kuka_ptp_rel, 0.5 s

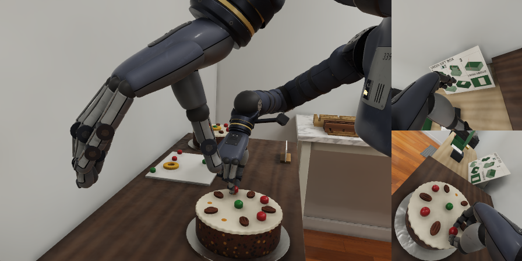R joints 46 45 -67 123 60 -60 0, 397 -61 99, 0 0 -100, 34 94 0, 6, tips 15 33 124, 16 63 125, 7 44 66, -10 42 59, -22 41 53. L joints 66 86 -47 123 70 -85 53, 457 405 330, 0 0 -100, -95 -31 0, 96, tips 15 12 123, 21 -106 124, 4 -106 125, -13 -107 122, -28 -104 102. Torso joints 792. Base. Camera 371 680 440, 16 -95 -26, -98 -17 1

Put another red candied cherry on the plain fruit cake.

R: PTP_REL {A1 -0.44, A2 -0.06, A3 -0.26, A4 -0.27, A5 -0.50, A6 0.45, A7 -0.14}
R: GRIP(3.0)
R: SET_thumb({thumb_x -0.5, thumb_y -3.9, thumb_z 1.3})
R: SET_index({index_x -0.7, index_y 4.5, index_z 1.3})
